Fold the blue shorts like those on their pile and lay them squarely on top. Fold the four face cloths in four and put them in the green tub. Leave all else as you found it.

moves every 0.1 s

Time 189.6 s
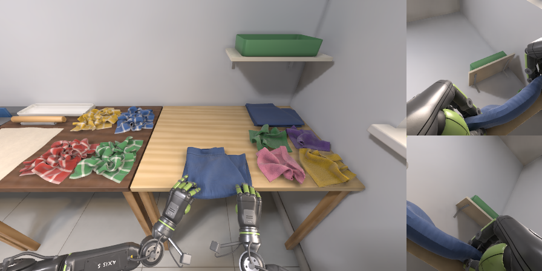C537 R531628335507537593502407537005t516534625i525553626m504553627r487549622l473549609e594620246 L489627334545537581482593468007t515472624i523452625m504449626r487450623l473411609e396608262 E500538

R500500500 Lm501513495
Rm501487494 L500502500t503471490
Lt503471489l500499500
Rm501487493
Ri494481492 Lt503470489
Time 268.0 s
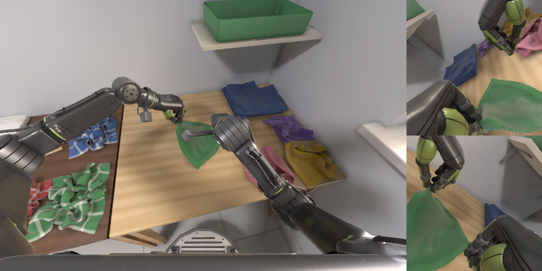C551 R509609336503599514491486599000t513544622i523550626m503551626r487551622l472553609e561614279 L470610356510599511413514452001t511464625i518447626m503447626r487453622l473451609e392572288 E500552

R504484494500489501500e522488513 L497484480499490499500
R504485495500489501500e520487512 L497485481499489499500
R503486496500489501500e515490508 L498485481499489499500
R503486496499489501500 L498486480499489500500
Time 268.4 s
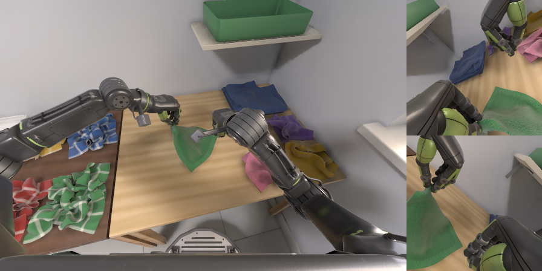C552 R510603334499599515474486596000t513544622i523550626m503551626r487551622l472553609e569610284 L469603348510599511422515439001t510464625i518448626m503447626r487453622l473451609e385569283 E500552

R503486496499489501500 L498486480499489500500
R503487496500489501500 L499487481499489500500
R503488496500489501500i499500500 L499487481499489500500
R503488497500489501500 L499488481499489499500
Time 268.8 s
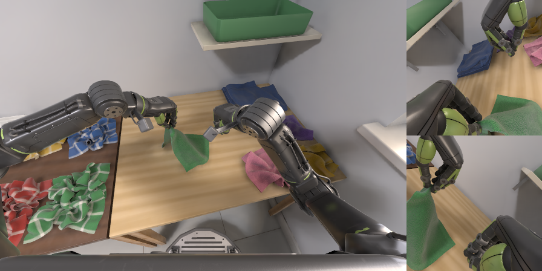C551 R510598333496599513459486590000t513544622i523550626m503551626r487551622l472553609e573607285 L468598340508599512434514426001t510463625i518448626m503447627r487453622l473451609e382567280 E500552

R503488497499490501500 L500489481499489499500
R503489497499490501500i500499500 L500490481499490500500m502512494
R502492498500492501500 L501491485499492500500
R501495499500495501500 L501494490499494500500
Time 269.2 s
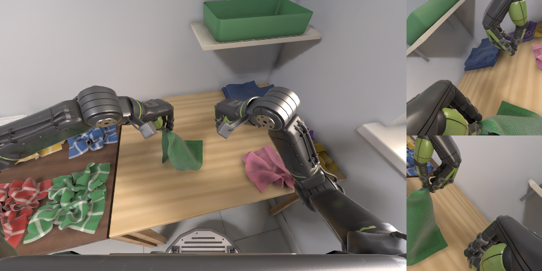C551 R511594332493599512446486583000t513544622i523550626m503551626r487551622l472553609e575605287 L468594332508599512446515417001t509463624i518448626m503447627r487453622l473451609e381566279 E500552

R501497499m500499499
R501499499500499500500 L501498498
hold
Rt501500501
